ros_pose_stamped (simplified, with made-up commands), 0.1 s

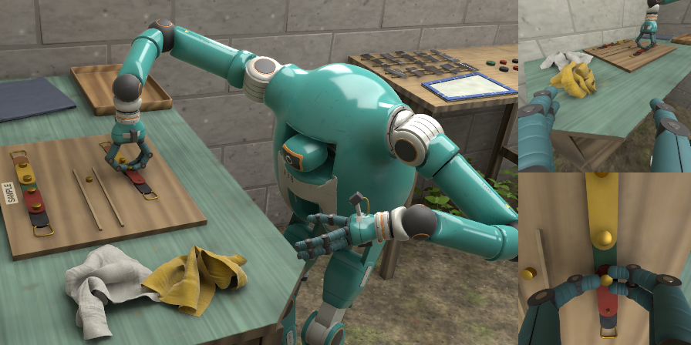R 430 -372 28, 0 1 -100, -96 27 1, 8, tips 0 -13 129, 12 12 130, -12 12 131. L 400 204 104, 47 -82 -33, -88 -47 -8, 126, tips 0 75 145, 12 -74 147, -12 -74 147. Base. Camera 1355 812 850, -69 -55 -48, -66 75 9
right_pose: {position: {x: 0.4295, y: -0.3723, z: 0.0282}, orientation: {x: -0.605, y: 0.797, z: 0.006, w: 0.003}}
right_gripper: {position: 0.0083}
right_thumb: {thumb_x: 0.0000, thumb_y: -0.0135, thumb_z: 0.1292}
right_index: {index_x: 0.0115, index_y: 0.0121, index_z: 0.1304}
right_middle: {middle_x: -0.0115, middle_y: 0.0118, middle_z: 0.1306}
left_pose: {position: {x: 0.3998, y: 0.2038, z: 0.1043}, orientation: {x: 0.686, y: -0.440, z: 0.512, w: 0.269}}
left_gripper: {position: 0.1261}
left_thumb: {thumb_x: 0.0000, thumb_y: 0.0751, thumb_z: 0.1454}
left_index: {index_x: 0.0115, index_y: -0.0741, index_z: 0.1465}
left_middle: {middle_x: -0.0115, middle_y: -0.0741, middle_z: 0.1465}
base: {forward: 0.0000, left: 0.0000, turn_left: 0.000}

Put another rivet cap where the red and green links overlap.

right_pose: {position: {x: 0.4294, y: -0.3720, z: 0.0272}, orientation: {x: -0.605, y: 0.796, z: 0.006, w: 0.003}}
right_gripper: {position: 0.0068}
right_thumb: {thumb_x: 0.0000, thumb_y: -0.0122, thumb_z: 0.1287}
right_index: {index_x: 0.0115, index_y: 0.0115, index_z: 0.1307}
right_middle: {middle_x: -0.0115, middle_y: 0.0112, middle_z: 0.1310}
base: {forward: 0.0002, left: 0.0001, turn_left: 0.000}
